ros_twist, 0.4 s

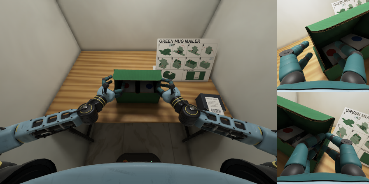R 486 -124 959, 92 35 -19, 39 -88 26, 0, tips 19 -2 129, 19 13 132, -19 4 129, -19 -12 133. L 491 119 957, 91 -37 -20, -41 -87 -27, 64, tips 19 38 131, 19 -42 130, -19 -37 132, -19 38 131. Base. Head 0 54. Camera 124 -1 1385, 58 0 -81, 0 -100 0

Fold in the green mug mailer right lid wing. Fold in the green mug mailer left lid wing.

right_twist: {linear: {x: 0.000, y: 0.000, z: 0.000}, angular: {x: 0.00, y: 0.00, z: 0.00}}
right_gripper: {position: 0.000}
right_thumb: {thumb_x: 0.000, thumb_y: 0.001, thumb_z: -0.001}
right_index: {index_x: 0.000, index_y: 0.000, index_z: 0.000}
right_middle: {middle_x: 0.000, middle_y: -0.001, middle_z: -0.001}
right_ring: {ring_x: 0.000, ring_y: 0.000, ring_z: 0.000}
left_twist: {linear: {x: -0.057, y: 0.010, z: 0.012}, angular: {x: -0.15, y: 0.54, z: -0.17}}
left_gripper: {position: 0.060}
left_thumb: {thumb_x: 0.000, thumb_y: 0.000, thumb_z: 0.000}
left_index: {index_x: 0.000, index_y: 0.008, index_z: 0.002}
left_middle: {middle_x: 0.000, middle_y: 0.000, middle_z: 0.000}
left_ring: {ring_x: 0.000, ring_y: 0.000, ring_z: 0.000}
cmd_vel: {linear: {x: 0.000, y: 0.000}, angular: {z: 0.000}}
head: {pan: 0.00, tilt: 0.00}
